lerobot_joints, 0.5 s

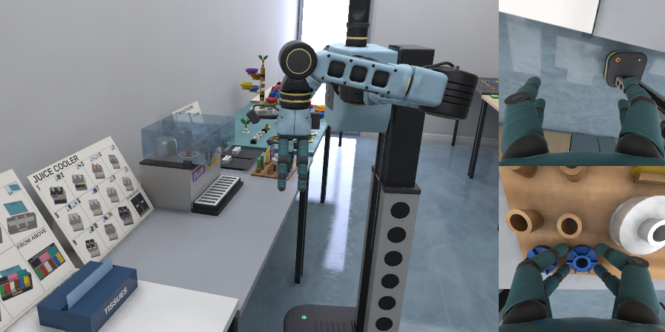R joints 52 93 -110 98 -98 32 -71, 233 -514 23, 0 0 -100, -18 -98 0, 37, tips 19 -27 131, 19 27 131, -19 27 131, -19 -27 131. L joints 86 124 -73 119 -81 101 -94, 235 527 378, 0 0 -100, 0 -100 0, 112, tips 19 66 131, 19 -66 131, -19 -66 131, -19 66 131. Torso joints 749. Base. Camera 259 1355 677, 7 -94 -33, -100 -8 2
{"right_j1.pos": 52.0, "right_j2.pos": 93.5, "right_j3.pos": -110.3, "right_j4.pos": 98.0, "right_j5.pos": -98.4, "right_j6.pos": 31.8, "right_j7.pos": -70.8, "right_grip.pos": 33, "right_thumb_x.pos": 18.8, "right_thumb_y.pos": -26.5, "right_thumb_z.pos": 131.0, "right_index_x.pos": 18.6, "right_index_y.pos": 26.8, "right_index_z.pos": 131.2, "right_middle_x.pos": -18.6, "right_middle_y.pos": 26.6, "right_middle_z.pos": 130.9, "right_ring_x.pos": -18.6, "right_ring_y.pos": -26.7, "right_ring_z.pos": 131.0, "left_j1.pos": 85.9, "left_j2.pos": 124.0, "left_j3.pos": -72.6, "left_j4.pos": 118.8, "left_j5.pos": -81.1, "left_j6.pos": 101.2, "left_j7.pos": -94.0, "left_grip.pos": 100, "left_thumb_x.pos": 18.6, "left_thumb_y.pos": 66.1, "left_thumb_z.pos": 131.0, "left_index_x.pos": 18.6, "left_index_y.pos": -66.1, "left_index_z.pos": 131.0, "left_middle_x.pos": -18.6, "left_middle_y.pos": -66.1, "left_middle_z.pos": 131.0, "left_ring_x.pos": -18.6, "left_ring_y.pos": 66.1, "left_ring_z.pos": 131.0, "t1.pos": 749.4, "forward.pos": 0.0, "left.pos": 0.0, "turn_left.pos": 0.0}

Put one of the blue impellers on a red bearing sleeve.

{"right_j1.pos": 51.8, "right_j2.pos": 93.1, "right_j3.pos": -110.4, "right_j4.pos": 97.7, "right_j5.pos": -98.7, "right_j6.pos": 31.5, "right_j7.pos": -70.5, "right_grip.pos": 22, "right_thumb_x.pos": 18.8, "right_thumb_y.pos": -20.1, "right_thumb_z.pos": 130.5, "right_index_x.pos": 18.6, "right_index_y.pos": 19.1, "right_index_z.pos": 130.1, "right_middle_x.pos": -18.6, "right_middle_y.pos": 19.8, "right_middle_z.pos": 130.0, "right_ring_x.pos": -18.6, "right_ring_y.pos": -19.6, "right_ring_z.pos": 130.0, "left_j1.pos": 85.9, "left_j2.pos": 124.0, "left_j3.pos": -72.5, "left_j4.pos": 118.8, "left_j5.pos": -81.1, "left_j6.pos": 101.2, "left_j7.pos": -94.0, "left_grip.pos": 100, "left_thumb_x.pos": 18.6, "left_thumb_y.pos": 66.1, "left_thumb_z.pos": 131.0, "left_index_x.pos": 18.6, "left_index_y.pos": -66.1, "left_index_z.pos": 131.0, "left_middle_x.pos": -18.6, "left_middle_y.pos": -66.1, "left_middle_z.pos": 131.0, "left_ring_x.pos": -18.6, "left_ring_y.pos": 66.1, "left_ring_z.pos": 131.0, "t1.pos": 749.3, "forward.pos": 0.0, "left.pos": 0.1, "turn_left.pos": 0.0}
